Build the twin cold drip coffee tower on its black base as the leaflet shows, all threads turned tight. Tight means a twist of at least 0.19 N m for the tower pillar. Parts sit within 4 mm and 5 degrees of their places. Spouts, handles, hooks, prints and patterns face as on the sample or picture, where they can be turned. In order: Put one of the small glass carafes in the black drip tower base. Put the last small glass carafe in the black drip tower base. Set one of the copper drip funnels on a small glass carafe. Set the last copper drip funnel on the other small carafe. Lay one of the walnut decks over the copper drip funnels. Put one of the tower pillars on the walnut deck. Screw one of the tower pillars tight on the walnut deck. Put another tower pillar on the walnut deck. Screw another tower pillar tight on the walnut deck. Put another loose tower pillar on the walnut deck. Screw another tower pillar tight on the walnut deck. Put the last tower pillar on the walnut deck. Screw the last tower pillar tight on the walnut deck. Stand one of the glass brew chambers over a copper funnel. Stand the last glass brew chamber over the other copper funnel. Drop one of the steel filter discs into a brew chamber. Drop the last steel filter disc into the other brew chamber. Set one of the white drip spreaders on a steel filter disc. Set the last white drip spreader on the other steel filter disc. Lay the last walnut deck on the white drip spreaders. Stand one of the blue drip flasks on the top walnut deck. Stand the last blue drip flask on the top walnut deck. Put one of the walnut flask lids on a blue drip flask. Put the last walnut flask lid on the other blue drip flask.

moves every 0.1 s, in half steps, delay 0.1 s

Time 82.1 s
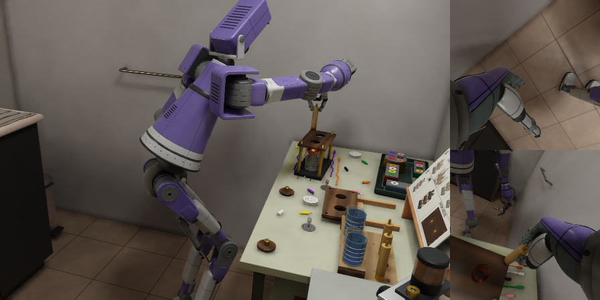C521 R613627711500600500416500555018t515528624i524563626m506559625r490540566e588588648 L453760733475560424492420440096t515512623i521394624m504394625r487393622e439653716

R502500499500526500500r500500497
R502500499500552500500m499496499e539522413
R501500498502578499500t502512497i498491498r500500497
R499500498502594499500t502515496i497490497m499495498r500501497
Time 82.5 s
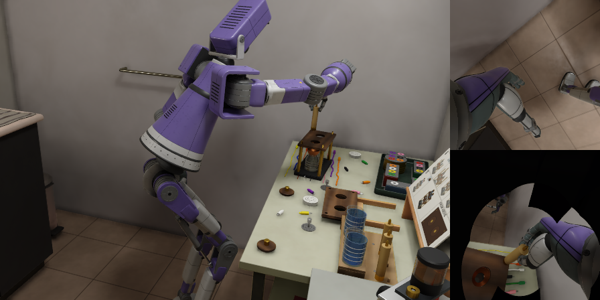C521 R614628711500600499428501569016t515530624i525563626m506557624r490540561e592591639 L453760733475559424492420440096t515512623i521394624m504394625r487393622e439653716

R498500501502602501500t503516496i497489497
R498500501502604501500r500501498
R498500501502604501500t503517495r500501498
R497500503500602500500t504517495
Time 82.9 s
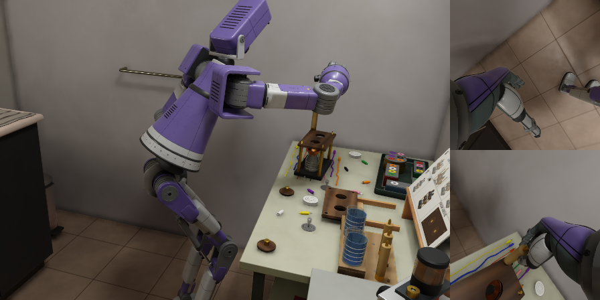C521 R614628711500600499490501599015t514529624i524562626m506556624r490541558e597593618 L453760733475560424492420440096t515512623i521394624m504394625r487393622e439653716

R497500505500602500500e500466494
R497500505500604500500
R497500505502606499500
R498500507502606499500t507518495i499492497m500497498r500501499
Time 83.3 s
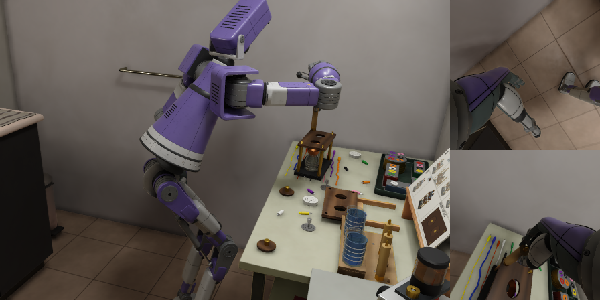C521 R614628710500600499559501581015t512529624i523561626m505557624r490542556e598588616 L453760733475560424492420440096t515512623i521394624m504394625r487393622e439653716

R498500509500608500500e484480581
R498500509500602500500
R498500509499586498500
R499500511499562498500
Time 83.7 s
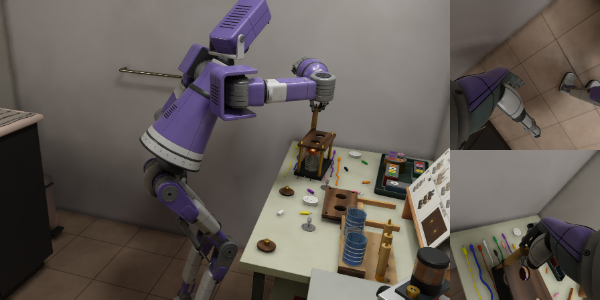C521 R614628710499600501598500519015t510529624i524560625m505557624r490543555e595585629 L453760733475560424492420440096t515512623i521394624m504394625r487393622e439652716

R499500511498534501500t511518495
hold
R501500510500502500500
Rt513518494i498492497
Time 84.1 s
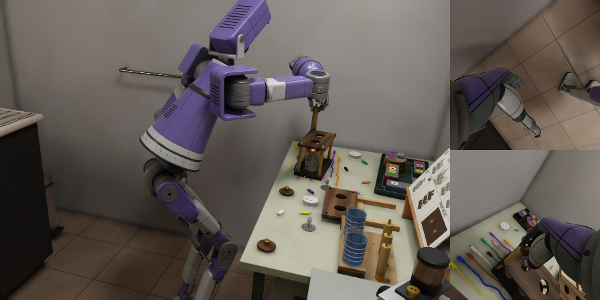C521 R613628710500600500600500491015t510529624i524561625m505558624r490543555e593585637 L453760733475560424492420440096t515512623i521394624m504394625r487393622e439653716

hold
R501500510500498500500t509513497i499494498m500497499
R501500510500494500500t502504500i500498500m500499500
R501500512500488500500t499499500i501500500m500501500
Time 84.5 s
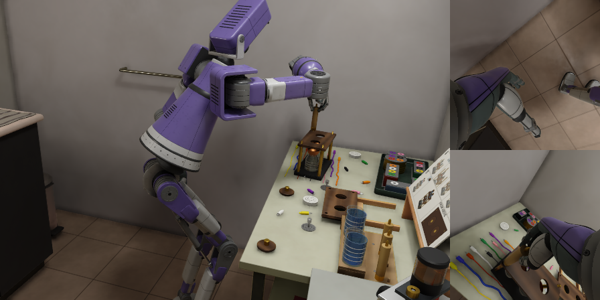C521 R613628710500600500600500491016t511529624i523561625m505558624r490543555e593585637 L453760733475560424492420440096t515512623i521394624m504394625r487393622e439653716

R501500510500472500500t500499500i500501500m500501500
R500500506500452500500t501499500i500503500m500501499e512496461
R500500500500426500500t501499500i500504500m500501499
R500500500499406502500t502496500i500507500m500507499r500499502
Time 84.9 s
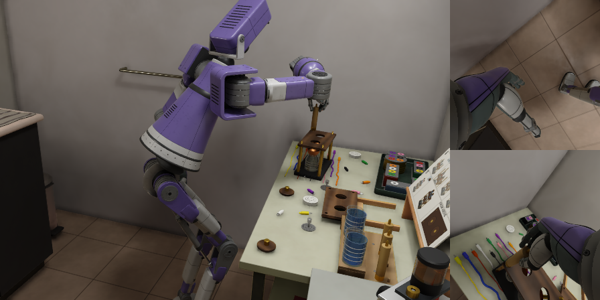C521 R614628711500600500599499511022t509525624i524562625m505562625r490543555e594585633 L453760733475559424492420440096t515512623i521394624m504394625r487393622e439653716

R499500498499396502500t504495500i500507500m501510500r500499505
R502500499500394500500t505497500m501507501r500499506e511514433
R502500499502396499500t504501500r500499505
R502500499500396500500r500499505
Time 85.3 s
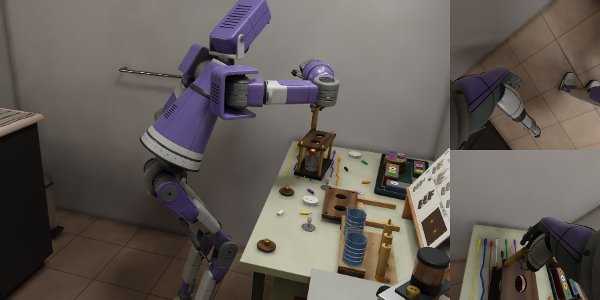C521 R613628711500600499570501572035t513521624i524570625m506570625r490542560e597587618 L453760733475560424492420440096t515512623i521394624m504394625r487393622e439653716

R502498499501396502500r500499504
R502500499501400502500r500499503
R502500501502396501500
R500500500500396500500
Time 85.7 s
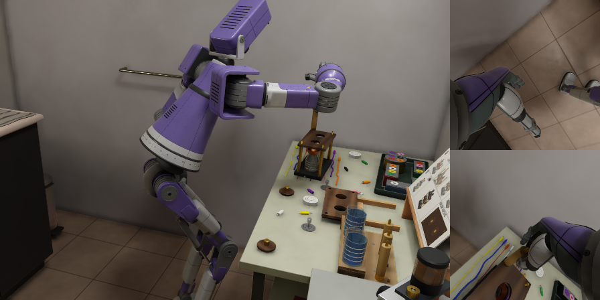C521 R613628711500600499504501600033t515523624i524570625m506571625r490540565e598592616 L453760733475560424492420440096t515512623i521394624m504394625r487393622e439653716

R500500500500398500500
R498500501500402500500
R501500502502416499500
R501500502499434498500
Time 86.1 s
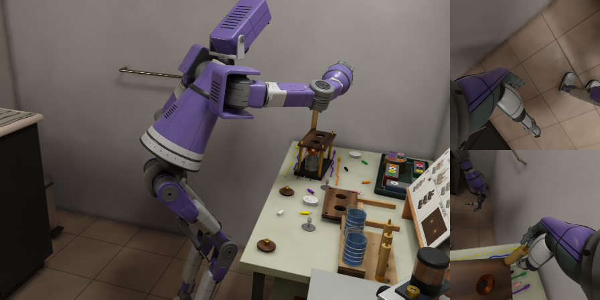C521 R614628711499600500437500578033t515523624i524570625m506570625r490540566e594593634 L453760733475560424492420440096t515512623i521394624m504394625r487393622e439653716

R500500500499462498500
hold
hold
R501500498
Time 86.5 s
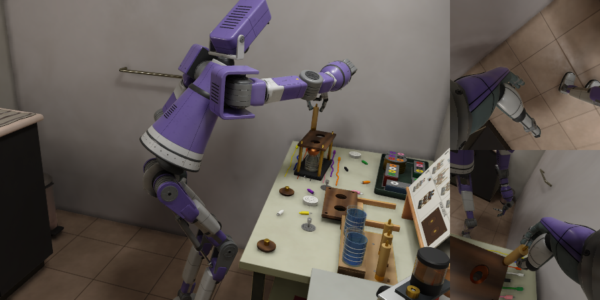C521 R613628711499600501416499554033t515523624i524570625m506570625r490540566e588588648 L453760733475560424492420440096t515512623i521394624m504394625r487393622e439653716

hold
hold
Rt500502500i500498500m500498500
Rt500504500i500495500m500495500
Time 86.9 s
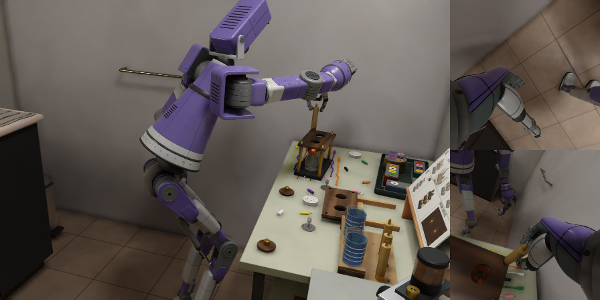C521 R613628711500600500416499555033t515523624i524570625m506570625r490540566e588588648 L453760733475560424492420440096t515512623i521394624m504394625r487393622e439653716

Rt500504500i500495500
Rt500504500i500495500m500495500
Rt500504500i500495500m500495500
Ri500495500m500495500
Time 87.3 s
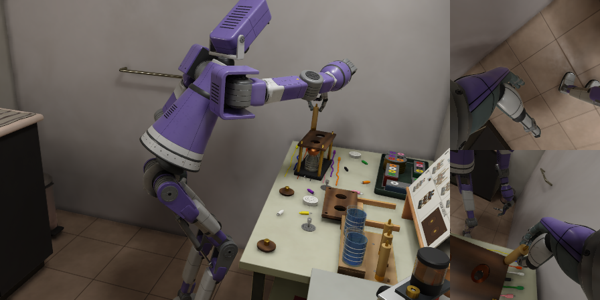C521 R613628711500600500416500555022t515527624i524565626m506564625r490540566e588588648 L453760733475560424492420440096t515512623i521394624m504394625r487393622e439653716

Rt500499500i500500499m500495500
Ri500500499m500495500
Rm500495500
Rt500502500m500499499
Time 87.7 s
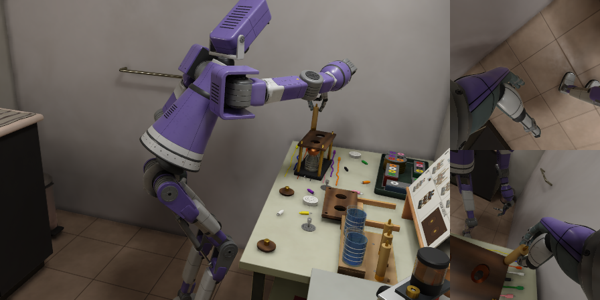C521 R613628711500600500416500555020t515527624i524565625m506559626r490540566e588588648 L453760733475560424492420440096t515512623i521394624m504394625r487393622e439653716

Rt501507498i499497499m500498498r500500499
Rt501509498i499496499m500497498r500500497
R500500500500502500500t501509498i499495499m500496498
R500500500500520500500t501510498i499494499m500495498r500500497
R502500499499542498500r500500497e536518426
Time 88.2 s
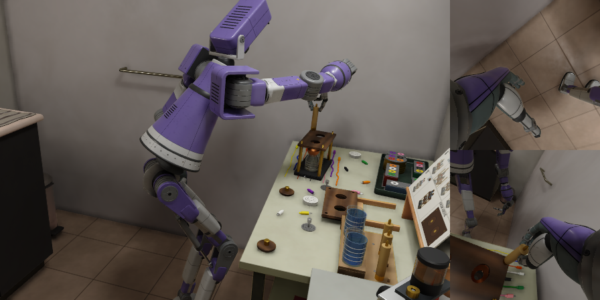C521 R613628711500600500417500556017t515529624i524564625m506558625r490540563e588588648 L453760733475560424492420440096t515512623i521394624m504394625r487393622e439653716

R501500498500568500500t501512497
R499500498500588500500t502513497i499492498m500495498r500500497
R498500501502600501500t502515496i499491498m500494498e527514391
R498500501502604501500t503516495i499491497r500501497
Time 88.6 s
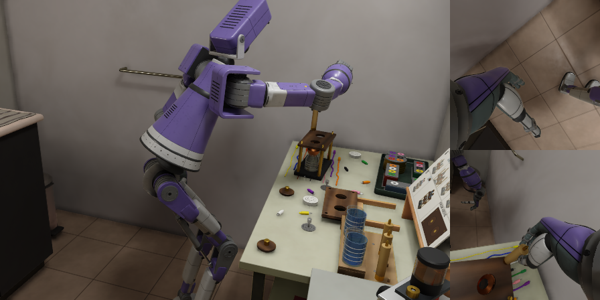C521 R614628711501600499455501589015t514530624i524563625m506557624r490540559e595593629 L453760733475560424492420440096t515512623i521394624m504394625r487393622e439653716

R496500501502606501500
R497500503502602499500
R495500503502600499500t505517495i498493498r500501499e502466485
R495500505500600500500
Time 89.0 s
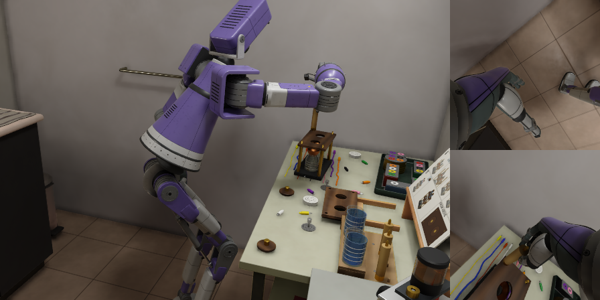C521 R614628710500600499528500596015t512529624i524562625m506556625r490541557e598590615 L453760733475560424492420440096t515512623i521394624m504394625r487393622e440653716

R495500505500602500500
R496500507502606499500t507517495r500501499
R496500509502604499500e488478570
R496500509500606500500t509518495e481482590
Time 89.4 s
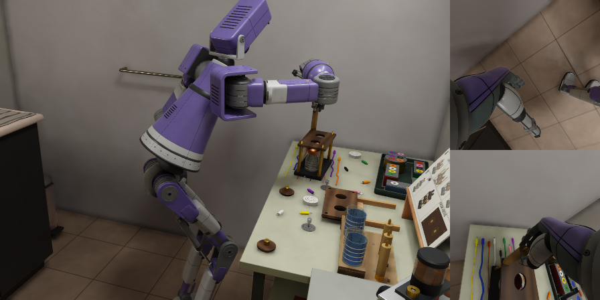C521 R614628710500600500584500554015t511529624i524561625m506556625r490542556e597585619 L453760733475560424492420440096t515512623i521394624m504394625r487393622e439653716

R497500511499596498500e477490591
R497500511499574498500e478494572
R497500513500546500500t505517495m500494497e482494550
R499500513500520500500e490498525
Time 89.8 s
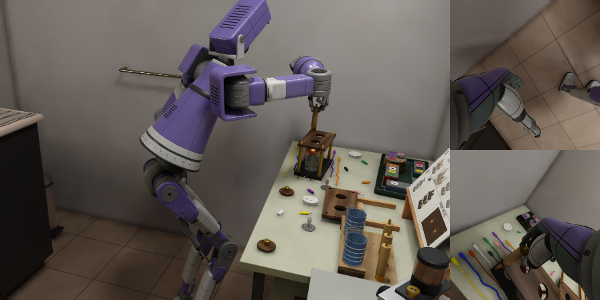C521 R613628709500600500600500496015t511529624i524561625m506557625r490543556e594582634 L453760733475560424492420440096t515512623i521394624m504394625r487393622e439653716

Re495502514
hold
Rt507516496
R499500513502498499500t504508498i499497499m500497498
R499500513502494499500t500499500i500501500m500500501
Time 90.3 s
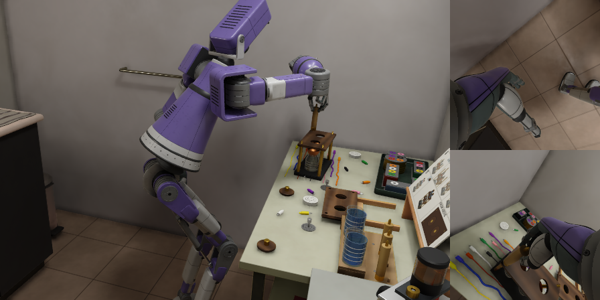C521 R613628709500600499600500491015t509529624i524561625m506557625r490543556e593582637 L453760733475560424492420440096t515512623i521394624m504394625r487393622e439653716

R499500513502478499500m500501500
R501500510500460500500t501499500i500502500m500501500
R500500506500436500500t502499500i500503500m500500499
R501500502500414500500t502498500i500504500m500501499e519504431
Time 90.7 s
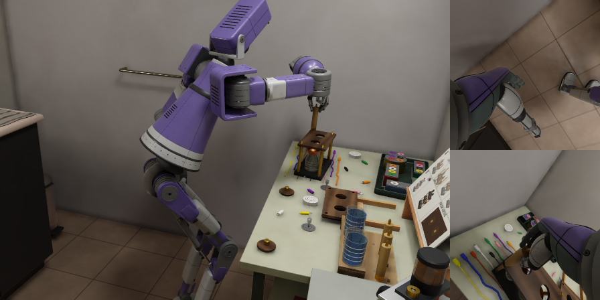C521 R614628711500600500600500505021t508526624i523562625m506561626r490543556e594582634 L453760733475560424492420440096t515512623i521394624m504394625r487393622e439653716

R500500500500400500500t504495500i500507500m500509499r500498504
R500498500500396500500t506495500m501511499r500499505
R502500499500396500500t505497500m501508500r500500506
R502500499501398502500t503501500m500502500r500499506
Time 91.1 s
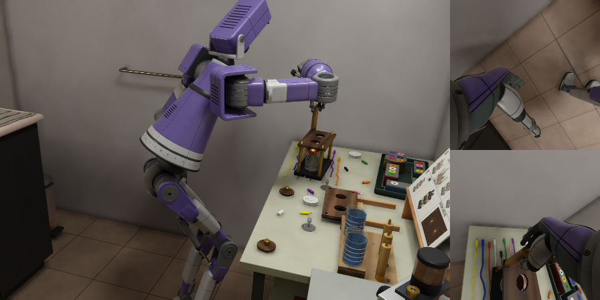C521 R613628711500600500575500566033t512521624i523569625m506569625r490541559e597585619 L453760733475560424492420440096t515512623i521394624m504394625r487393622e439653716

R502500499501396502500
R502498499501398502500t500502500r500499503
R502500499500400500500
R502500501502396499500r500500501
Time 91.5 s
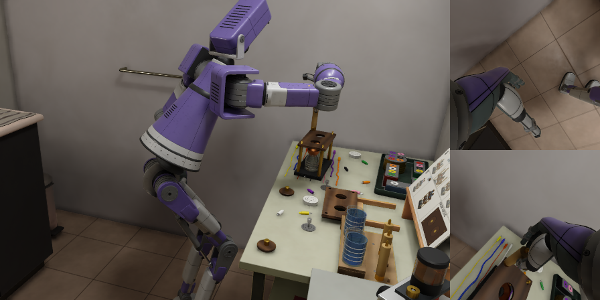C521 R613628711500600499513501599034t515522624i523570625m506571625r490540565e598590615 L453760733475560424492420440096t515512623i521394624m504394625r487393622e439653716

R501502502502398499500
R500500500500398500500
R498500501500406500500
R499498502499424498500
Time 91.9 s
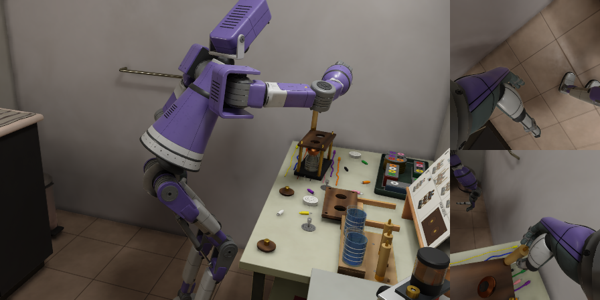C521 R614628711499600500444500583033t515523624i523570625m506571625r490540566e595593631 L453760733475560424492420440096t515512623i521394624m504394625r487393622e439653716

R500500500499450498500
R501500498499476498500
R501500498
hold
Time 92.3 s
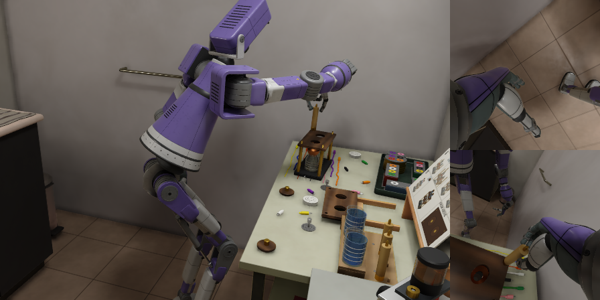C521 R613628711499600501416499555033t515523624i523570625m506571625r490540566e588588648 L453760733475560424492420440096t515512623i521394624m504394625r487393622e439653716

hold
hold
Rt500501500m500499500
Rt500504500i500497500m500496500
hold
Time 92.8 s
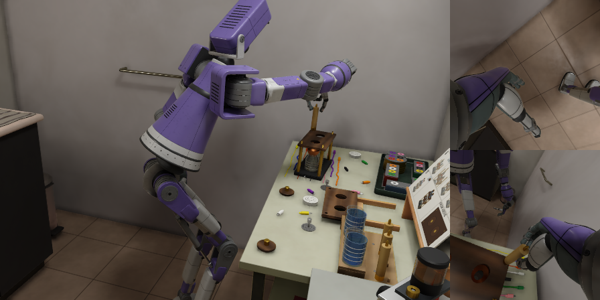C521 R613628711500600500416500555032t515523624i523570625m506570625r490540566e588588648 L453760733475560424492420440096t515512623i521394624m504394625r487393622e439653716

Rt500504500i500497500m500496500
Rt500503500i500497500m500496500
Rt500503500i500497500m500496500
Rt500503500i500497500m500496500
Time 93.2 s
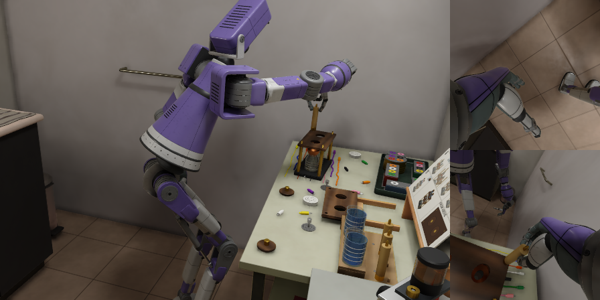C521 R613628711500600500416500555024t515527624i523567625m506566625r490540566e588588648 L453760733475560424492420440096t515512623i521394624m504394625r487393622e439653716

Rt500501500i500497500m500496500
Rt500498500i500501500m500496500
Rm500496500
Rm500496500
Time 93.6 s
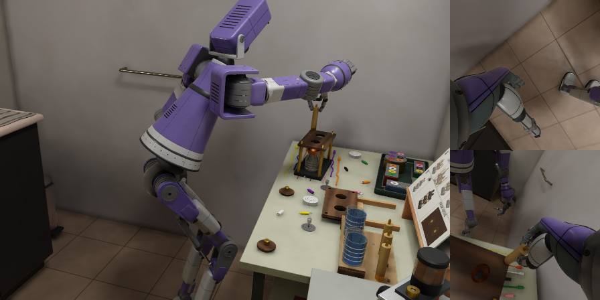C521 R613628711500600500417500555021t515527624i524565625m506560625r490540566e588588648 L453760733475560424492420440096t515512623i521394624m504394625r487393622e439653716

Rt500503500i500499500m500499500
Rt501510498i500496499m500497498r500500498
Rt501515496i499493498m500495497r500500497
R500500500500502500500t501511497i499495499r500500497
R500500500500518500500i499495499r500500497
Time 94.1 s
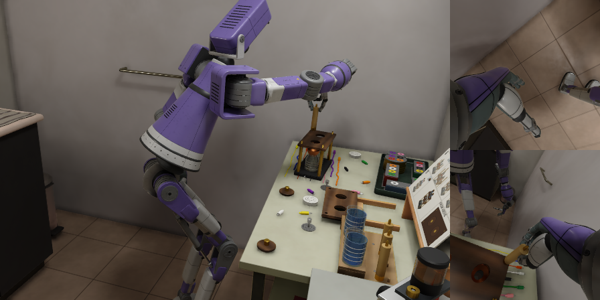C521 R614628711500600500417500555017t515530624i524565625m506558625r490540564e588588648 L453760733475560424492420440096t515512623i521394624m504394625r487393622e439653716

R500500500500540500500r500500497e535516429
R500500500500568500500r500500497
R500500500500590500500t502511497i499494499r500500497
R498500501500602500500t502514496i499493498m500496498r500501497
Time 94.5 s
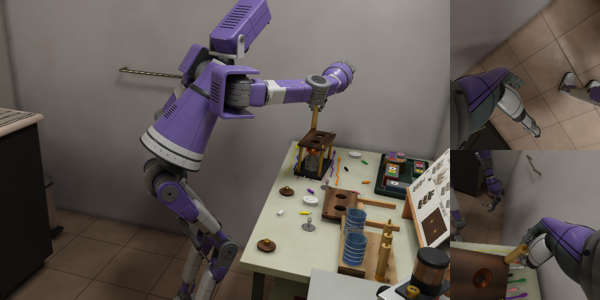C521 R614628711500600499434501575016t514530624i523564625m506557624r490540560e594591635 L453760733475559424492420440096t515512623i521394624m504394625r487393622e439653716

R496500501502604501500t503515496i499492498m500495499e516492407
R494498502502604501500m500497499r500501498
R494498502502604501500t506515496r500501499
R493500504502600499500t507515496r500501499
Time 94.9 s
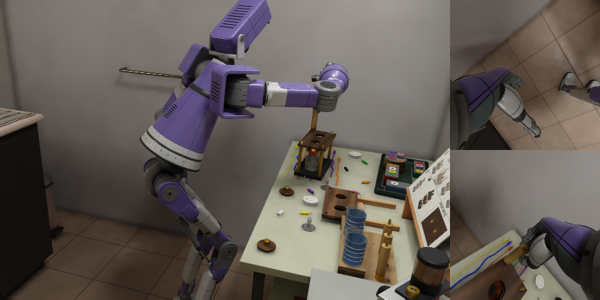C521 R614628710500600499501501600014t511531623i523563625m506556624r490541557e597590616 L453760733475560424492420440096t515512623i521394624m504394625r487393622e440652716

R493500506500602500500r499501499
R494500508500602500500e496468538
R496500509500604500500t509516495e492470556
R496500509499606498500e487474574
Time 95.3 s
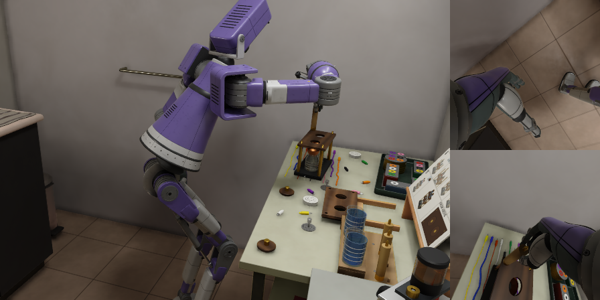C521 R614628710499600500566501575014t511530624i523562625m506555624r489543556e597584616 L453760733475560424492420440096t515512623i521394624m504394625r487393622e440653716

R497498511499606498500
R497498513499596498500t506515495i499495498m500496498
R497498513499574498500
R497498513499546498500
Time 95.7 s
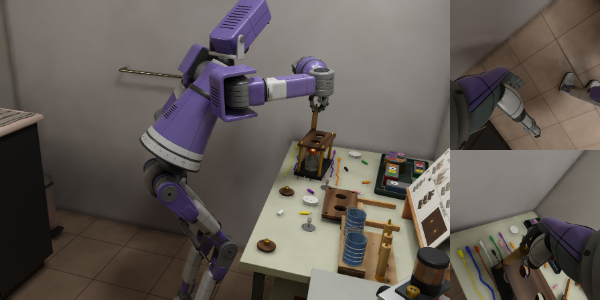C521 R614628709499600500599501512013t509530623i523562625m506556624r489543556e594581631 L453760733475560424492420440096t515512623i521394624m504394625r487393622e439653716

hold
R497498513502506499500
hold
hold
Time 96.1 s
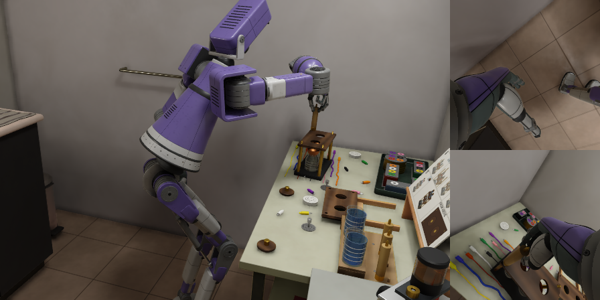C521 R614628709500600500600500491013t507531622i523561624m506557624r489543556e593581636 L453760733475560424492420440096t515512623i521394624m504394625r487393622e439653716

R500498515500498500500t509513497
R500498515500496500500t505506499i500498499m500498499
R499498513500490500500t500500499i500501500m500501500
R499498513500472500500t500499500
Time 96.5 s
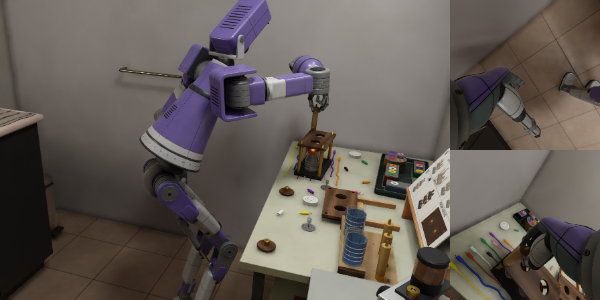C521 R614628710500600500600500492014t506530623i523561624m506557624r489543556e593581636 L453760733475560424492420440096t515512623i521394624m504394625r487393622e439653716

R499498511500452500500t502499500i500502500m500501500e511494464
R498498507500426500500t503499500i500503500m500500499e517498440
R499498502500408500500t503499500i500504500m500501499
R501500502500398500500t506496501i500506501m500509500r500499504
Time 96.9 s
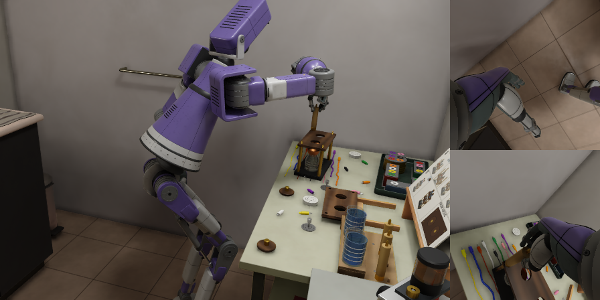C521 R613628711500600500597500524021t505527623i523563624m506561625r489543556e595580629 L453760733475560424492420440096t515512623i521394624m504394625r487393622e439653716

R502500499500396500500t509496501m500511500r501499505e512518428
R502498499500400500500t510496502m500508501r501499505
R502500499501398502500t505498501i500502501m500502501r500499505
R502500501501400502500t501501500r500499505
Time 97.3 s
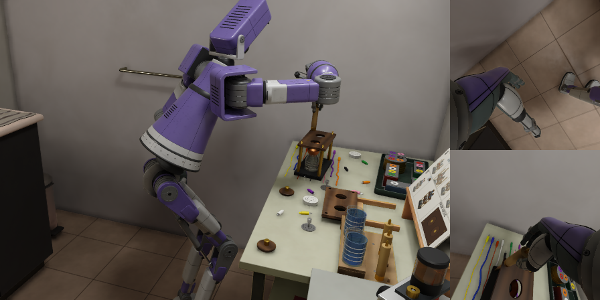C521 R613628711500600499549500587034t516521624i523569625m506572625r490541561e598584616 L453760733475560424492420440096t515512623i521394624m504394625r487393622e439653716

R502500499500402500500t499502500r500499504
R500500500500400500500
R500500500500396500500
R501500502502398499500
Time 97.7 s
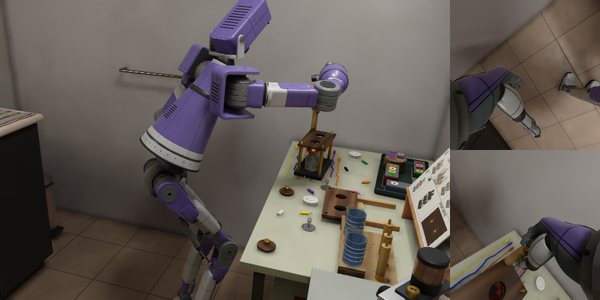C521 R613628711500600499480501598033t515523624i523570626m506571625r490540566e597591618 L453760733475560424492420440096t515512623i521394624m504394625r487393622e439653716

R501500502502402499500
R501502502500414500500
R500500500499432498500
R500500500499454498500
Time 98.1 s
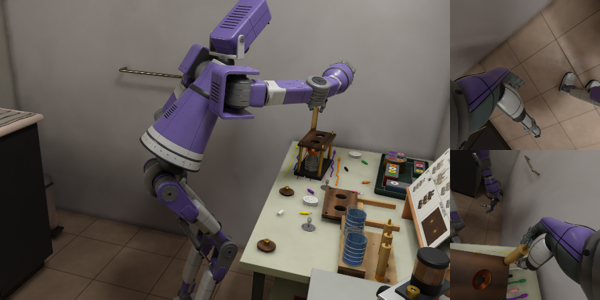C521 R614628711499600501429499571033t515523624i523570626m506571625r490540566e593591638 L453760733475560424492420440096t515512623i521394624m504394625r487393622e439653716

R499498498
hold
hold
hold
